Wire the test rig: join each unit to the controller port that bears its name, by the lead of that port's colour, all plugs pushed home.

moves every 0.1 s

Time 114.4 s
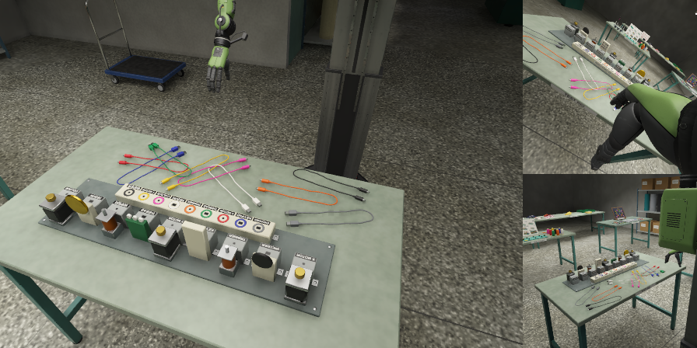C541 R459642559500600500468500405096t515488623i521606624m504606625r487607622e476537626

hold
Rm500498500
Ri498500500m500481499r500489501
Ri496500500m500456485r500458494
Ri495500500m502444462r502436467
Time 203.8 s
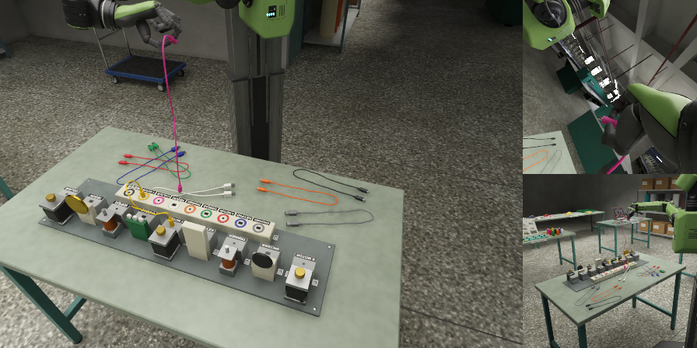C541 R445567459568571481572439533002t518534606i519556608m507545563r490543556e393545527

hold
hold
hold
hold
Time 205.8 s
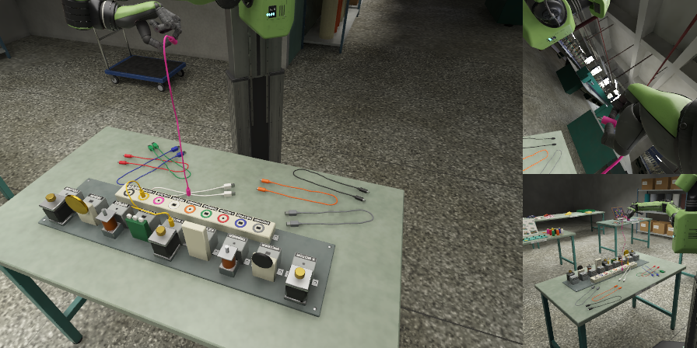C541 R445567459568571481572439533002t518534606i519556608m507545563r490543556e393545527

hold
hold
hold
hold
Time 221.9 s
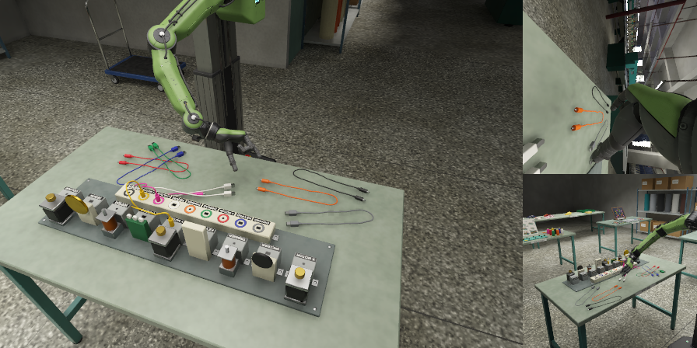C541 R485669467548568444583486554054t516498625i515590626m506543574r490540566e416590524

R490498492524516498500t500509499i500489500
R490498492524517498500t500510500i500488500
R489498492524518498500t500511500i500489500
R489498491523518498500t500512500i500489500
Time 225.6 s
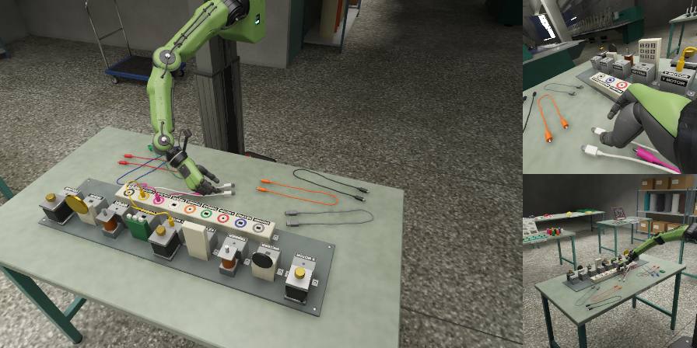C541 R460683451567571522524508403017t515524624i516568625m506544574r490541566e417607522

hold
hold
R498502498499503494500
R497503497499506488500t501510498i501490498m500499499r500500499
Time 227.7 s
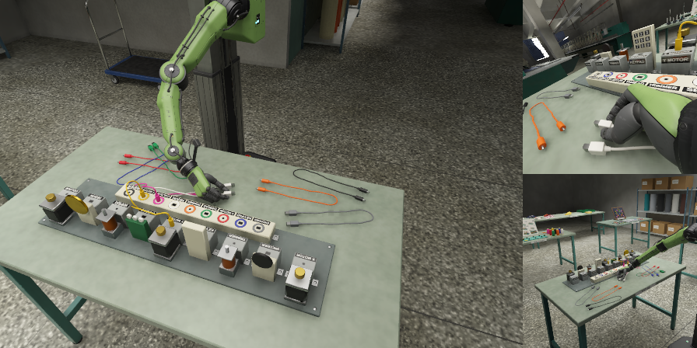C541 R466694452577563509511500401007t516531625i516562626m506543574r490540567e420622529

Rt499505500
Ri501494500
Rt499506498i501493498r500500499
Rt500514496i502485495m500500497r500500497
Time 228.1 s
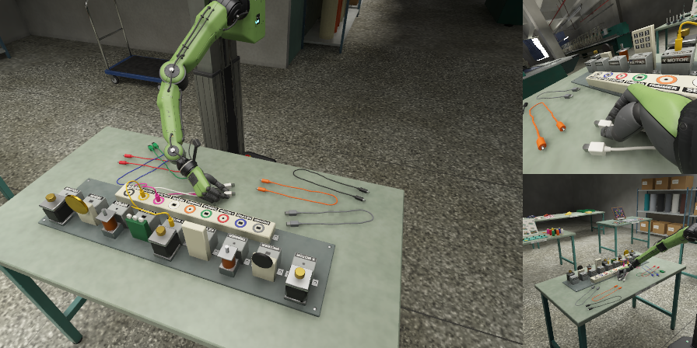C541 R466694452577563509511500401003t516533625i516559626m506543574r490540567e420622529

Rt501522492i504478491
Rt501523492i504477491m500500497r500500497
Rm500500497r500500497
Rm500500497
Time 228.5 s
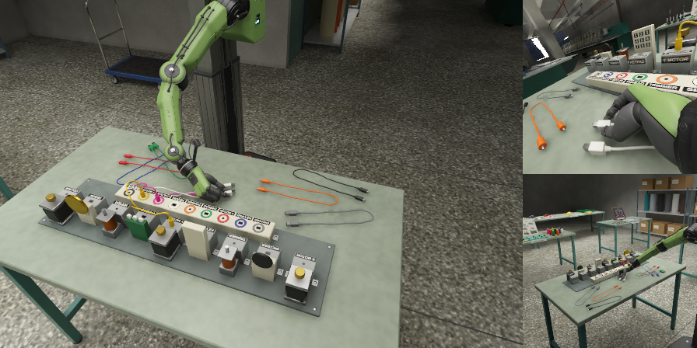C541 R466694452577563509511500401001t516534625i521557626m506543571r490541563e420622529

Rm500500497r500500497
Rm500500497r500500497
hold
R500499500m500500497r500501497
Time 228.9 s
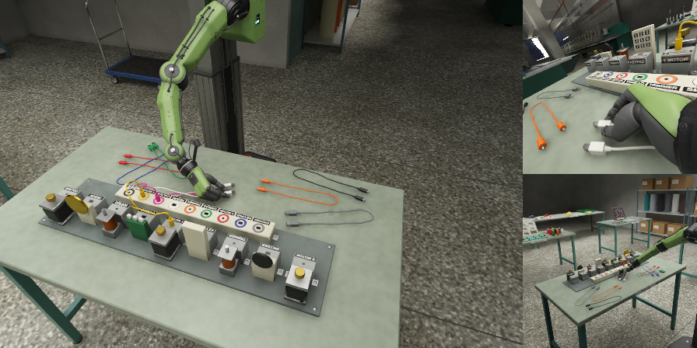C541 R466694452577563509511500401001t516534625i518557626m506544567r490541559e420622529

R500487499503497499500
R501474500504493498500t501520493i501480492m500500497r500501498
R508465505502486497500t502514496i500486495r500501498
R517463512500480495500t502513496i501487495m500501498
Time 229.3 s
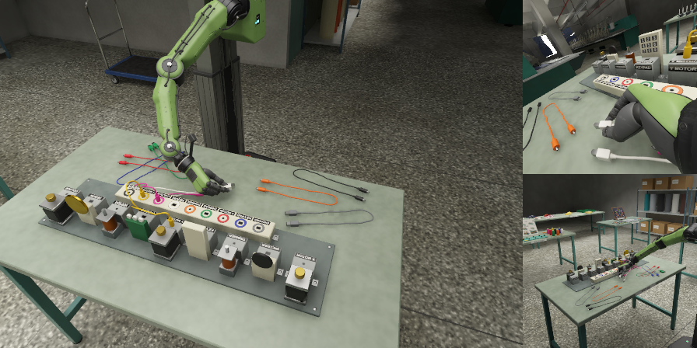C541 R467685453577561520522504403001t514534625i516558626m506544564r490542557e419614525

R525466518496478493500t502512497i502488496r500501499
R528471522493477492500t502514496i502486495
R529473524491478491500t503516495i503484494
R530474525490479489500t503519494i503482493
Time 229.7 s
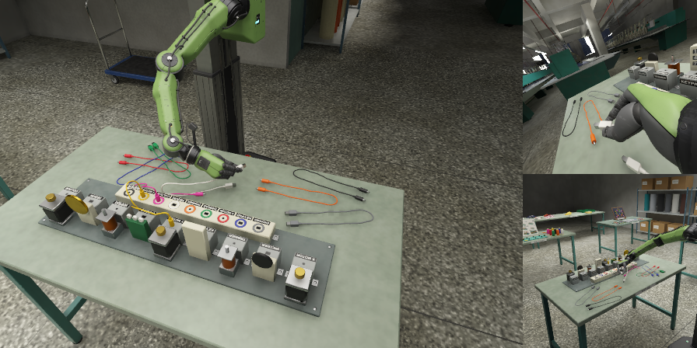C541 R479671462573555540553491416002t514534625i516557626m506545563r490543556e420610522

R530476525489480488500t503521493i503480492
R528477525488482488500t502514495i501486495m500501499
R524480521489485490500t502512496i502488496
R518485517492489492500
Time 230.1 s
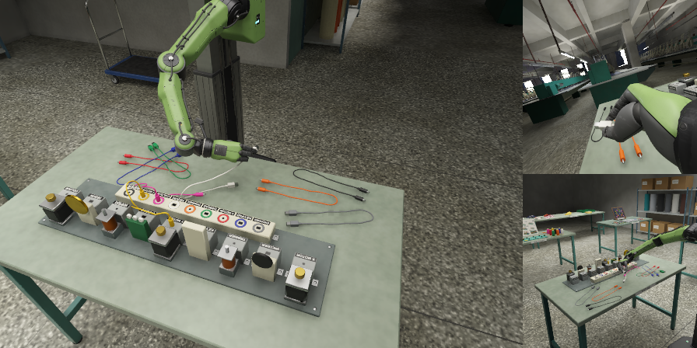C541 R491662473570551550570468436003t514534625i516557626m506545562r490543556e422610521

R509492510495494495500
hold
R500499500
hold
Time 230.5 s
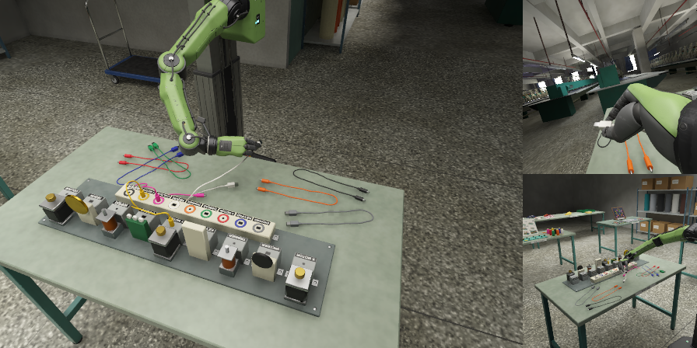C541 R493660475569550552572462441003t514534625i516557626m506546562r490543556e422610521

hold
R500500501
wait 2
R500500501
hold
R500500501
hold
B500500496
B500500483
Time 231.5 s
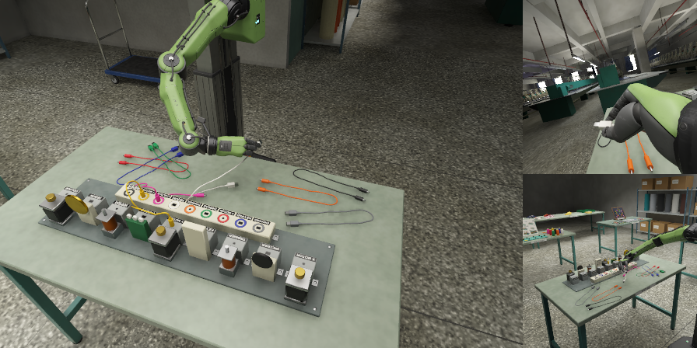C541 R493660475569550552572462441003t514534625i516557626m506546562r490543556e422610521

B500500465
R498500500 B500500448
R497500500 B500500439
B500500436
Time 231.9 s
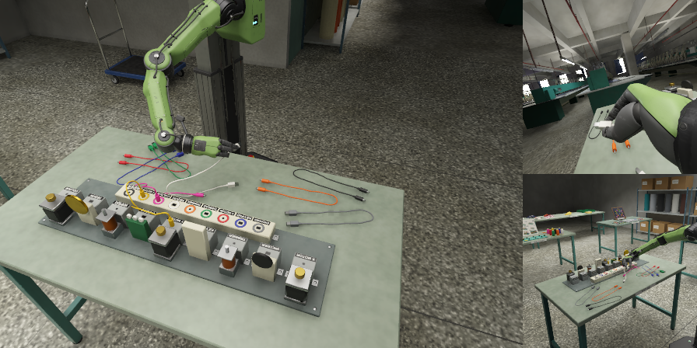C541 R470660473576550542563462432003t514534625i516557626m506546562r490543556e407610528

B500500439
B500500447
B500500461
B500500479
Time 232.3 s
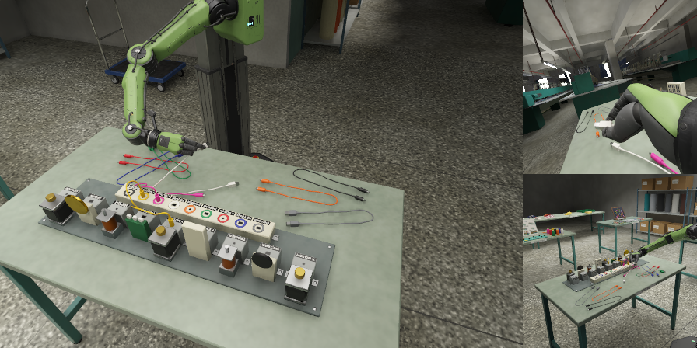C541 R446660475581550530552462423003t514534625i516557626m506546562r490543556e391610540

R502499500
R503499500
hold
R500500501500500500500
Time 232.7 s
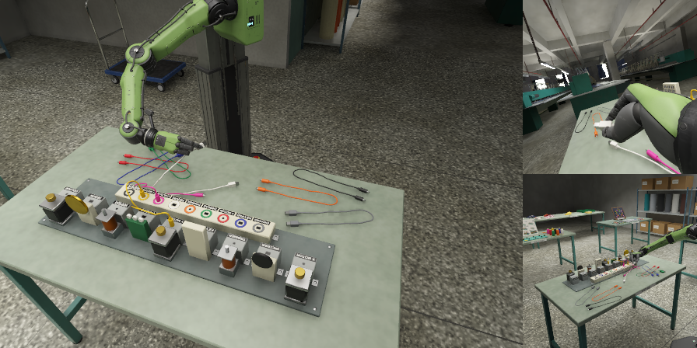C541 R443660475582550528550462422003t514534625i516557626m506546562r490543556e390610540

hold
hold
hold
R509494501494497498500
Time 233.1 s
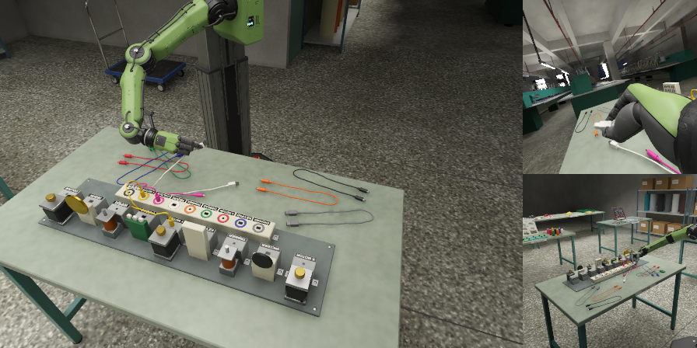C541 R443660476582550528550462422003t514534625i516557626m506546562r490543556e390610540

R517488502487494496500
R525483503480492495500
R528478504476490494500
R524472506475489492500
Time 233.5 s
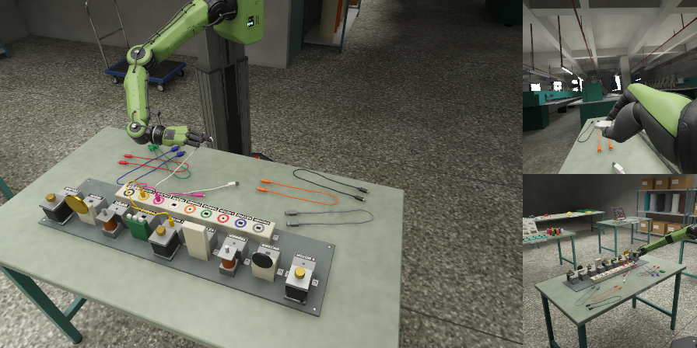C541 R453653477582551524555440442003t514534625i516557626m506546562r490543556e391611539

R517467508476487491500
R508462510478485490500
R500456513480482490500
R496453513481482490500t502515496i502486495
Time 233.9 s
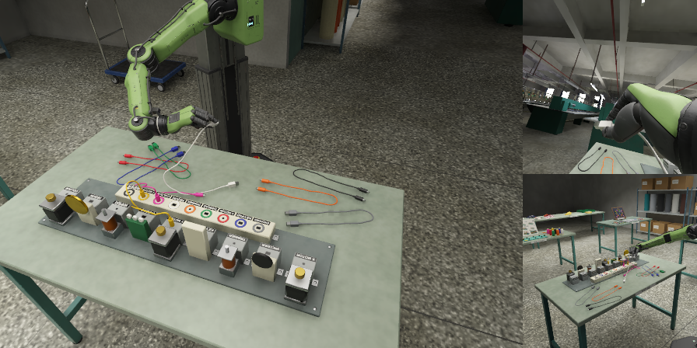C541 R457637481584548526553418479003t514534625i516557626m506546562r490543556e393608535

R495451513481482489500t503517495i503484494
R496448513481482488500t503519494i503482493
R496445512480482488500t503521493i504480492
R497442511480484490500t503522492i504478491
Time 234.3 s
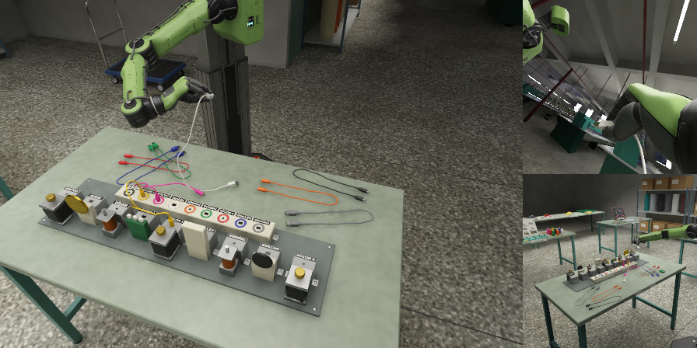C541 R455614486583543535539410518002t514534625i517557626m506546562r490543556e396601530

R497439509481486492500t503523491i503477490
R498438508483489494500
R498439507485492495500t505522492
R498448506487496497500
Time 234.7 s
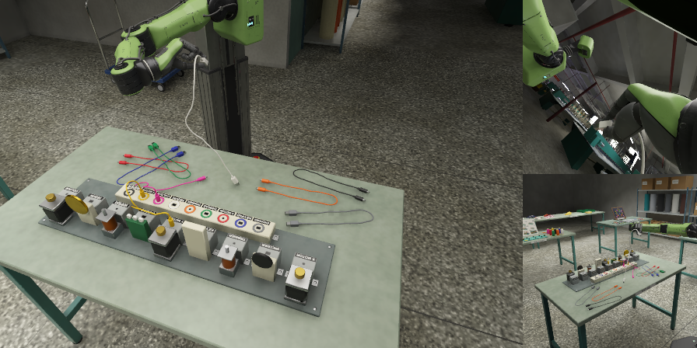C541 R454588489581545537526416547001t512535624i518557626m506546562r490543556e397589526

R499460505490498498500
R500479503
R500493500499500499500t506522492
Rt506520493i501481492
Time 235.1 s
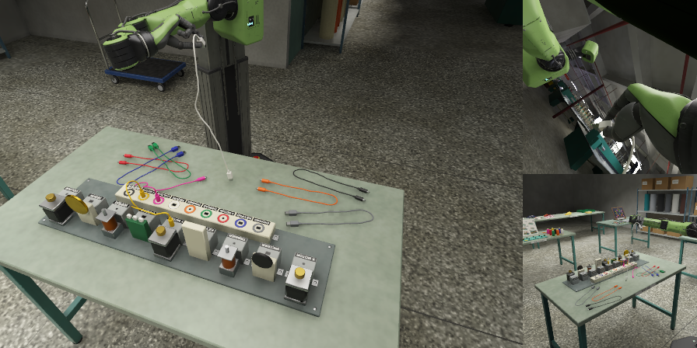C541 R453577491581547534523420555001t513535625i518557626m506546562r490543556e396584526

Rt506514496i500487495
Rt505512497i499488496
hold
Ri501488496
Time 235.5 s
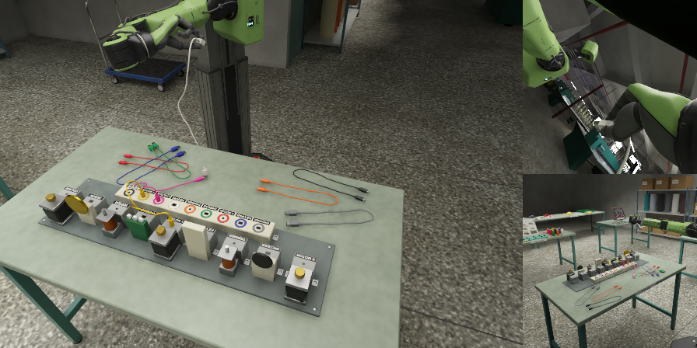C541 R453577490582547534523420555003t517534625i516558626m506546562r490543556e396584526

Rt501512496
hold
hold
hold
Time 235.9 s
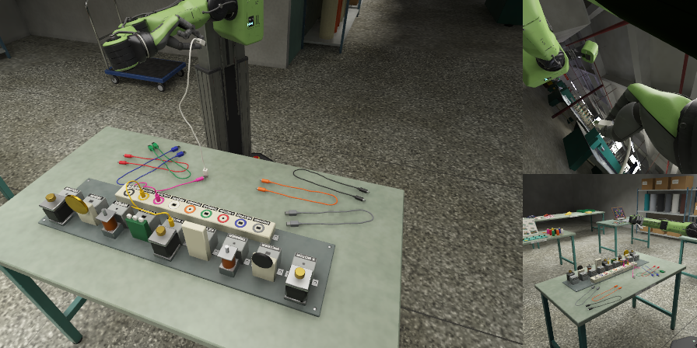C541 R453577490582547534523420555003t517534625i516558626m506546562r490543556e396584526

Rt500513496
hold
hold
Rt499512497
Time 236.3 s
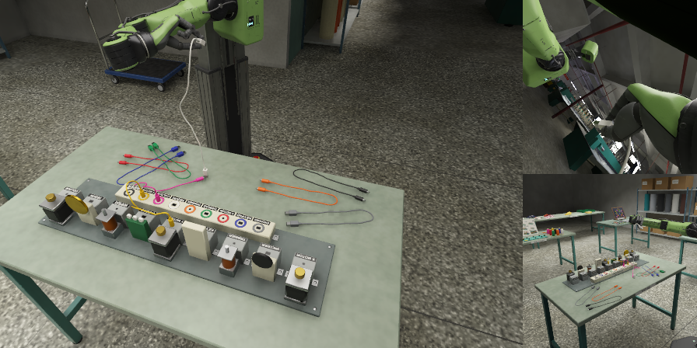C541 R453577490582547534523420555003t516534625i516558626m506546562r490543556e396584526

B502500500
B512500500
B527500500
B542500500
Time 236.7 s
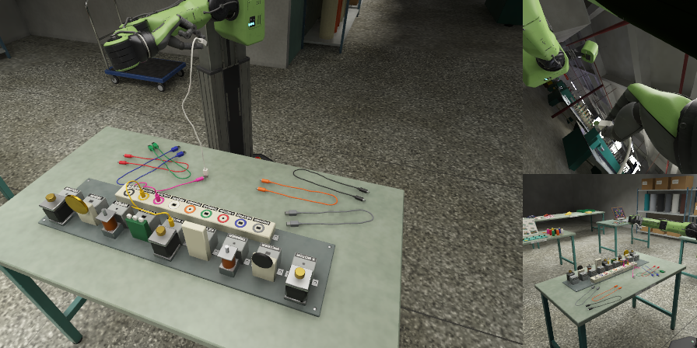C541 R456576488582547534523420555003t515533625i516557626m506546562r490543556e400584522

B550500501
B550500501
B543500501
B530500500
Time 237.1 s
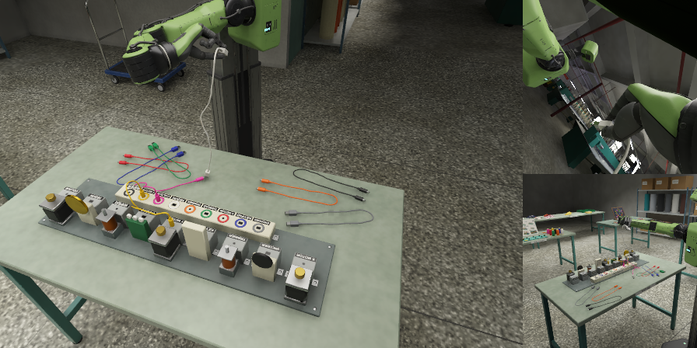C541 R473577471581547534523420555003t515533625i516557626m506546562r490543556e415584507

B514500500
hold
hold
hold
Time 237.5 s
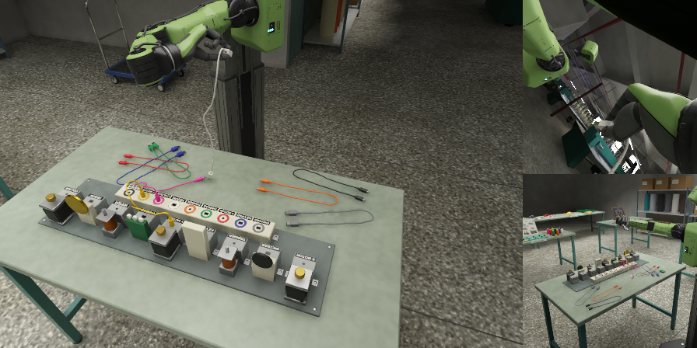C541 R474577470581547534523420555003t515533625i516557626m506546562r490543556e417584505

hold
hold
Rt500513496
hold
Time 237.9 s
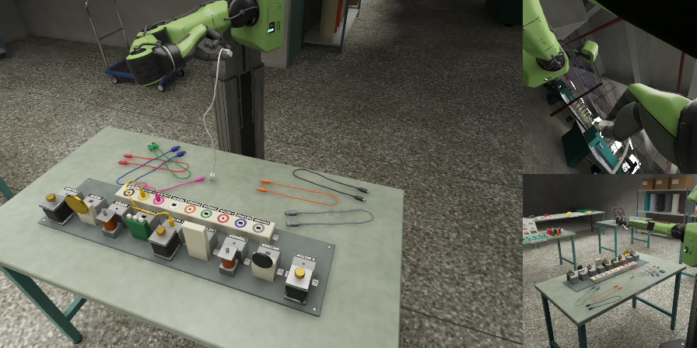C541 R474577469581547534523420555003t515534625i516557626m506546562r490543556e417584505

hold
hold
hold
R500502500
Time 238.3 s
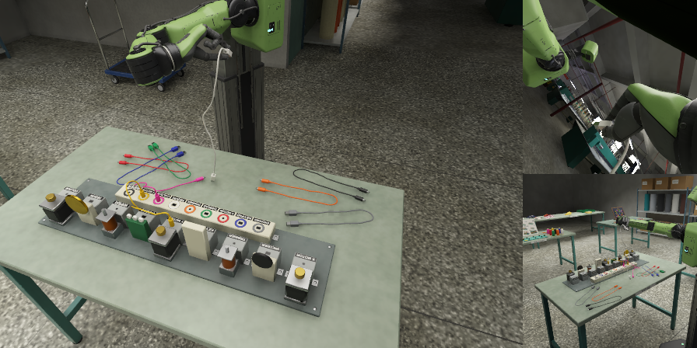C541 R474577469581547534523420555003t514534625i516558626m506546562r490543556e417584505

R500508501e500508500
R500516501e500517500
R500522500e500522500
R500526499e500523500
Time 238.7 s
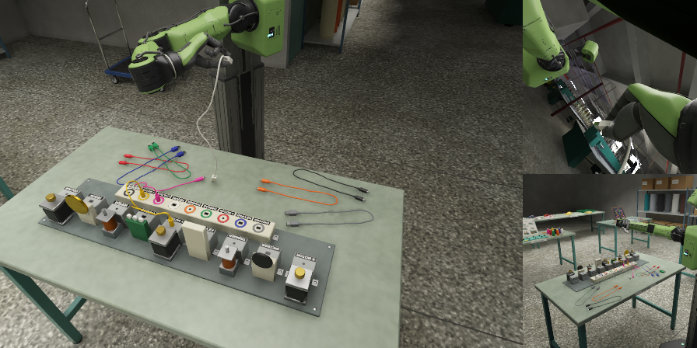C541 R474583469581547534523420555003t514534625i516558626m506546562r490543556e417590505

R500525500e500522500
R501522501e500521500
R501519501e500520500
R500519501e500520500
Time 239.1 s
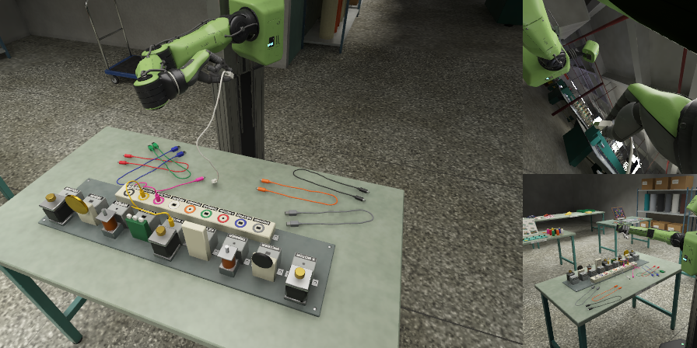C541 R474594469581547534523420555003t514534625i516558626m506546562r490543556e417600505

R500520500e500521500
R500518500e500521500
R500512500e500517500
hold
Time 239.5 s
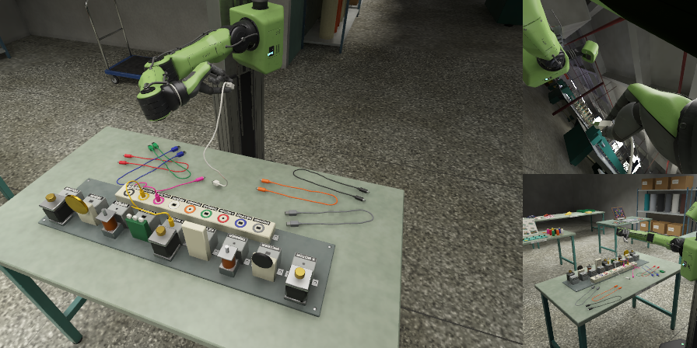C541 R474601469581547534523420555003t514534625i516558626m506546562r490543556e417608505

hold
R501500501
hold
hold
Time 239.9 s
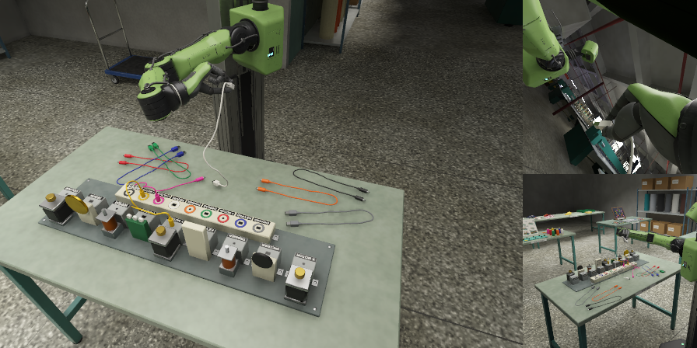C541 R474601469581547534523420555003t514534625i516558626m506546562r490543556e417608505

R501485507498497501500
R502469516496494502500
R503458528494491503500
R504456538494488504500
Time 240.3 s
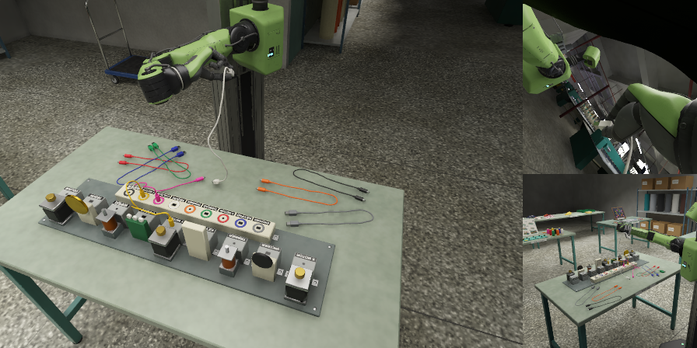C541 R475590476577551538521424561003t514534625i516558626m506546562r490543556e416604505

R504462547495484507500t500513496i502487495
R502471547498485509500t500515495i502485494
R492480512505498506500t501518494i503483493
R480488471512514502500t501520493i503481493
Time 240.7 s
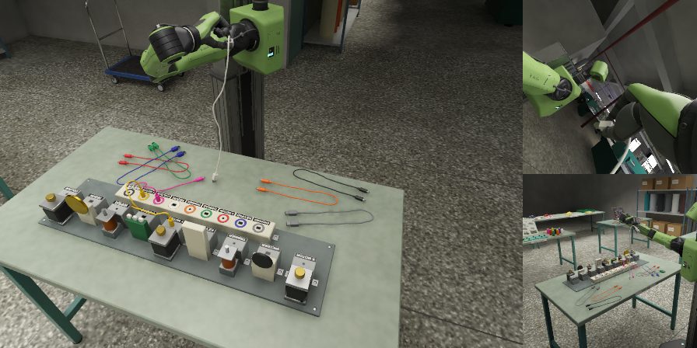C541 R474577491565560547519427566003t513534625i516557626m506546562r490543556e416601505

R470494450516523499500t503522492i504480492
R466498448515525497500t503524491i504478491
R466499451513526496500
R468499454512527495500t506521492
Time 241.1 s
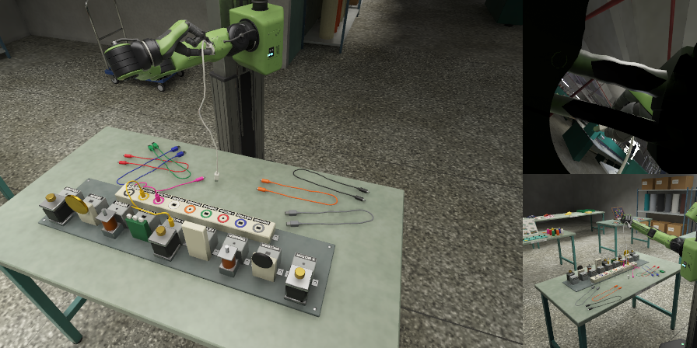C541 R461575469581548533535414538000t509536624i518557626m506546562r490543556e415599506

R469500455510527494500t509521493
R469501455508528493500
R468502455506529493500
R468502456505529493500
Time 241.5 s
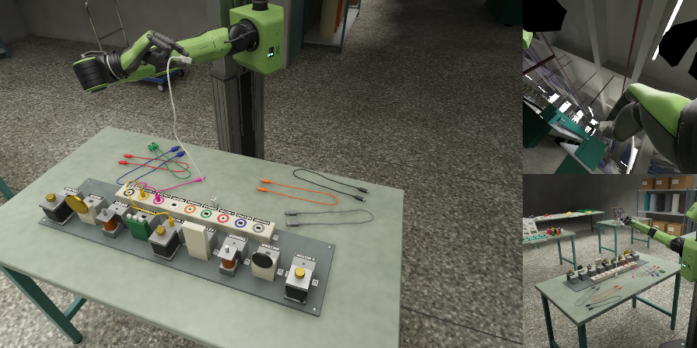C541 R447575449593536503536407511002t512534625i516557626m506546562r490543556e415598507

R469502457504529494500t506523491
R469503455502530495500
R469504455501531496500
R469505454501531498500e500500500
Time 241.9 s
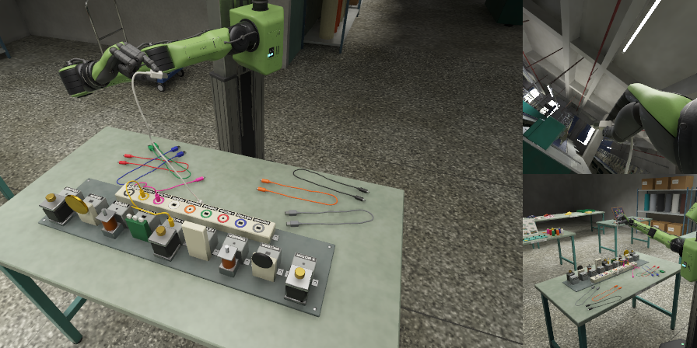C541 R434575429589529464528404493002t513534625i516557626m506546562r490543556e415598507

R470505454500531500500
R471505454500531501500
R474508455500530502500
R476509455500530504500
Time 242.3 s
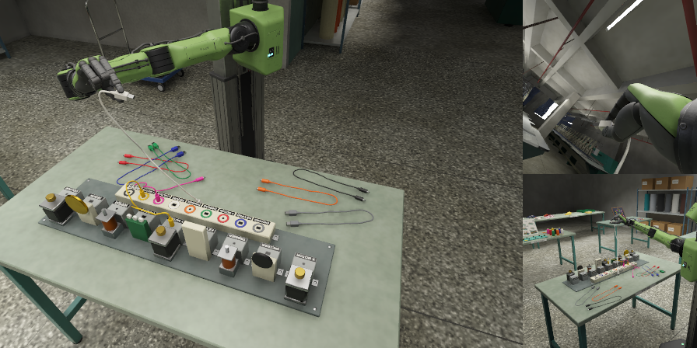C541 R421578409565529430523404481002t514534625i516557626m506546562r490543556e415598507

R479510458501529506500
R482509462501527506500
R488506467502525505500
R494505472502521504500
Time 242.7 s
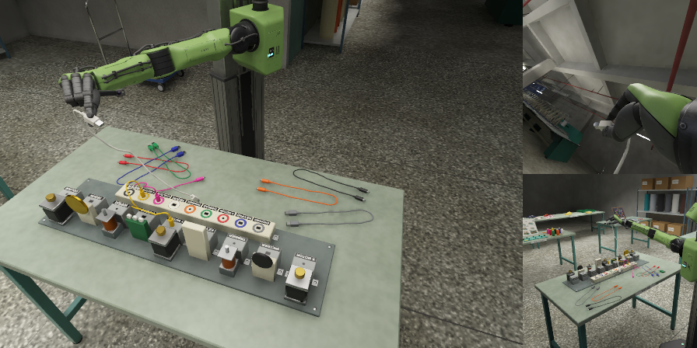C541 R412581392532534412520406471002t514534625i516557626m506546562r490543556e415599506

R497503484501513502500
R499502494
Rt504517494i502484494
Rt504512497i502489497
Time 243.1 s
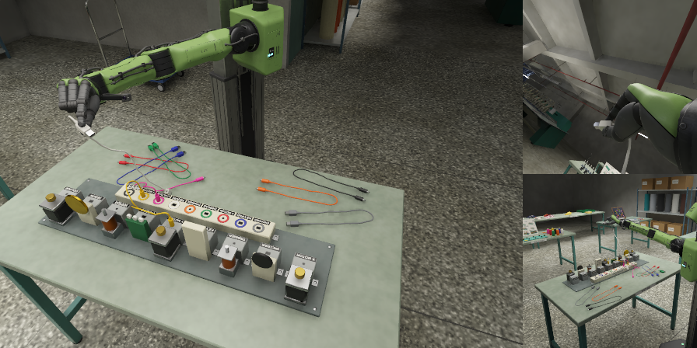C541 R411582388521536409518407468002t514534625i516557626m506546562r490543556e415600506

hold
R500501495501505501500
R500503487502513502500t501512496
R500504484503518503500
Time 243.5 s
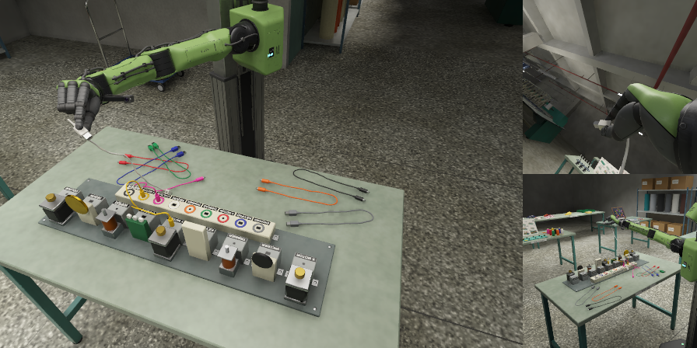C541 R410583386516537408517407466003t516534625i516558627m506546562r490543556e415600506

R500505487504519503500t500513496i501487495
R499506491505519503500
R499507495505519503500t500512497
R499506498504516502500i502488496
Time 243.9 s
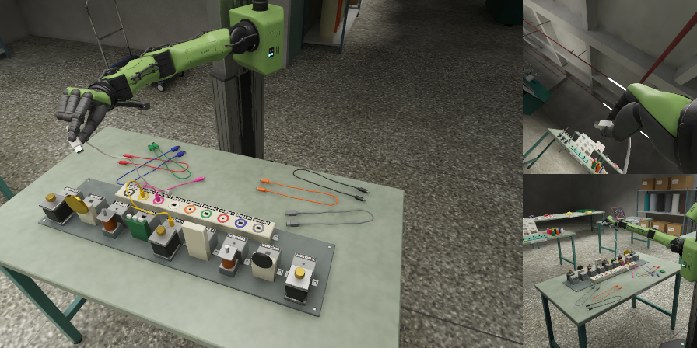C541 R409586381485543411508411455003t515533625i516557626m506546562r490543556e416601506

R500505501503512501500t501513496
R500505502503509501500
R500504502502507501500
R500501502502505501500t501514496i502487496
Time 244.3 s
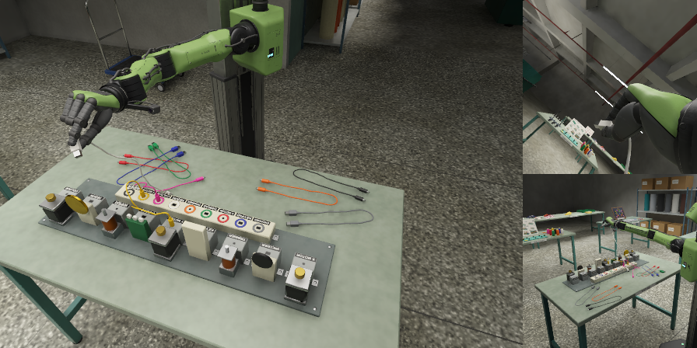C541 R408588381471546416503413451003t515534625i516557626m506546562r490543556e416602506

R500502502502504501500t501513496i502488496
R500501502501504501500t500514496i502487496e501501499
R500501502501503501500t500513496i502488496
R501502501501502500500
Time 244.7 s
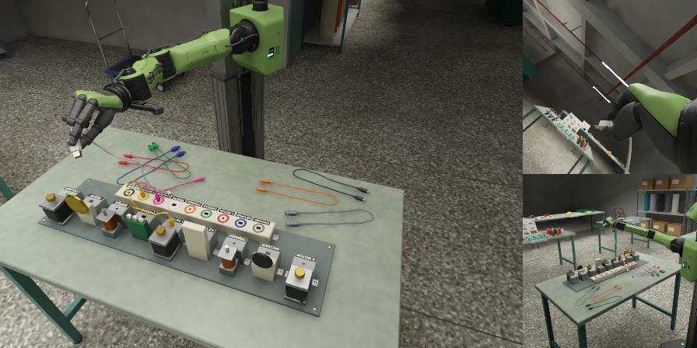C541 R408589382466548419501414449003t514534625i516558626m506546562r490543556e416602506

R501501501501502500500
R500501502501502501500e501501499
hold
R501501501500501500500
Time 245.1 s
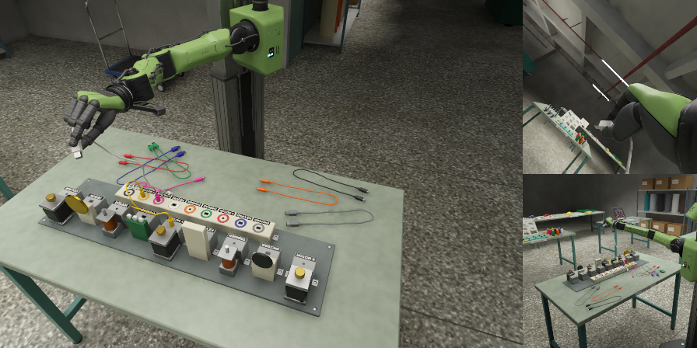C541 R408589383463548421500415448003t514534625i516558626m506546562r490543556e416602506

R501500501500501500500
R501500501500501500500
R501500501
hold
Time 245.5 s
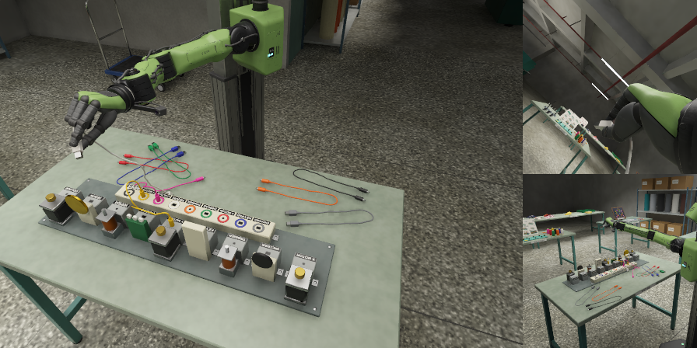C541 R408590383463549421500415448003t514534625i516558626m506546562r490543556e416603505

R500500501500501500500
R500502503502504501500
R500504506503507501500
R501509510505511501500
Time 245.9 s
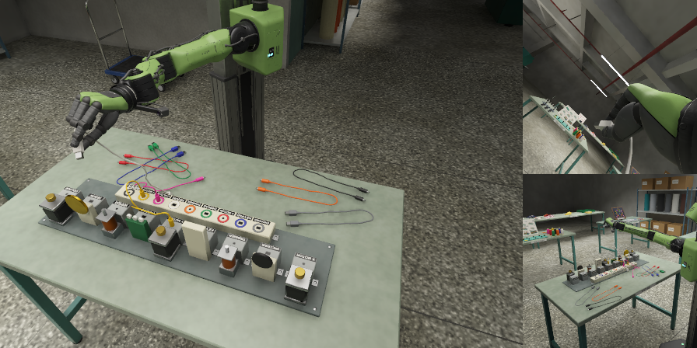C541 R408591384458550425497416446003t514534625i516558626m506546562r490543556e416603505

R502516516508515502500
R504527520512517502500
R507538523514517501500t502513496i503487495
R509545525516516501500t502515495i503485494
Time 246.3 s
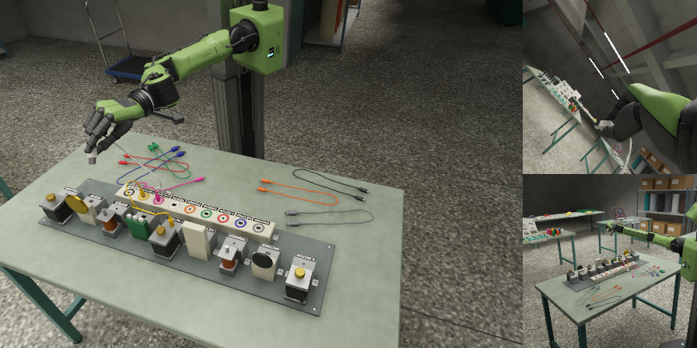C541 R409602393441559445485425435003t514534625i516558626m506546562r490543556e417608504

R511550528518515500500t502517494i503483493
R513552529519513499500t502519494i502481493
R514552529519511499500t503521493i502480492
R515553529518509498500t504523492i503478491
